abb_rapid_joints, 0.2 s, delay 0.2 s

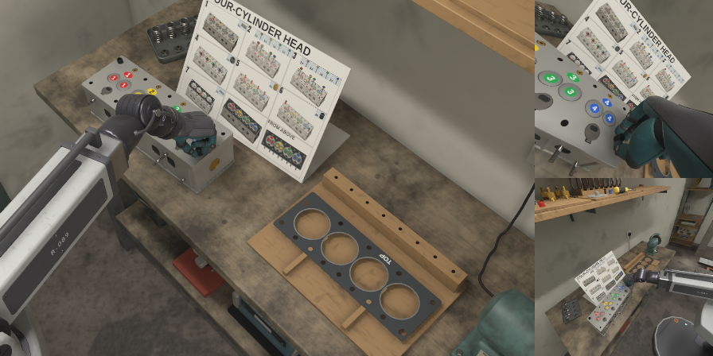R joints -34 87 29 -23 -55 30, 581 302 127, 2 -10 -100, 98 18 1, 7, tips 14 36 122, 24 58 122, 6 57 122, -8 29 70, -18 31 62. Torso joints 708. Base. Camera 266 -555 1274, 29 51 -81, 87 -50 0
MoveAbsJ [-34.2,86.6,29.2,-22.8,-55.4,30.0], vmax, fine, tool0;
g_MoveTo 6.6;
Set_thumb [14.2,35.9,122.0];
Set_index [24.2,57.9,121.9];
Set_middle [6.1,57.1,122.1];
Set_ring [-8.5,29.4,69.5];
Set_little [-17.6,30.7,61.9];
Set_torso [707.8];
Set_base [0.0,0.0,0.0];

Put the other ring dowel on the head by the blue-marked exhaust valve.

g_MoveTo 10.7;
Set_thumb [14.1,33.5,121.7];
Set_index [24.3,60.6,122.2];
Set_middle [6.1,59.7,121.8];
Set_ring [-8.2,29.6,67.9];
Set_little [-17.6,30.7,60.9];
